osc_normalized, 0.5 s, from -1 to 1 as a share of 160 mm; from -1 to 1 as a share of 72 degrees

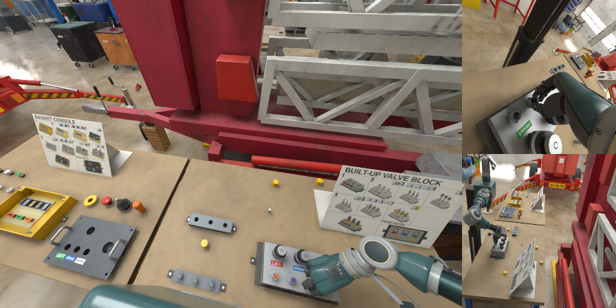R 187 -240 107, -4 5 -100, -50 86 6, 7, tips 15 36 125, 24 58 126, 6 58 125, -10 43 56, -22 42 51. Base. Camera 128 9 733, 64 13 -75, 19 -98 0

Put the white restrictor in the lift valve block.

[0.001, 0.001, 0.075, 0.000, 0.000, 0.000, 0.52, -0.001, -0.050, -0.006, -0.001, 0.044, -0.003, 0.000, 0.047, -0.001, 0.002, -0.012, 0.034, 0.000, -0.010, 0.030, 0.000, 0.000, 0.000]
